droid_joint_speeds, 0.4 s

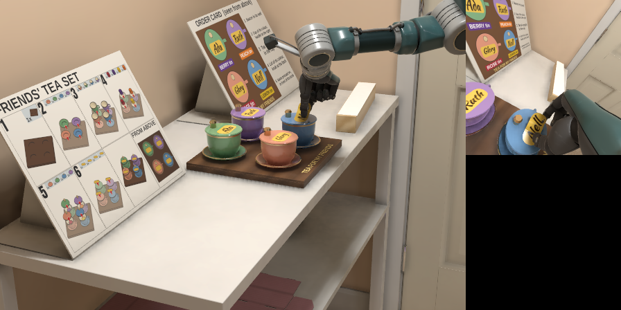R joints 17 20 -42 90 -15 -107 127, 477 -197 888, 21 -9 -97, 0 -100 9, 9, tips 15 30 125, 15 64 125, 7 44 74, -10 40 66, -21 39 59. Torso joints 894. Base. Camera -64 1401 1433, 39 -85 -36, -91 -41 -2

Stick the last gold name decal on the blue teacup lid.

[0.01, -0.02, -0.07, -0.06, -0.10, -0.01, 0.01, 0.91, 0.000, 0.000, 0.000, 0.000, 0.000, 0.000, 0.000, 0.000, 0.000, 0.000, 0.000, 0.000, 0.000, 0.000, 0.000, 0.000, 0.000, 0.000, 0.000]
